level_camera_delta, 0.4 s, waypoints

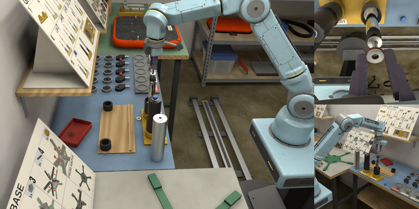R 22 574 1029, 0 100 0, -30 0 95, 23. Camera 848, 3 59 80, 100 -6 0

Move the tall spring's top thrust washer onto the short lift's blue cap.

R500524502500500500496
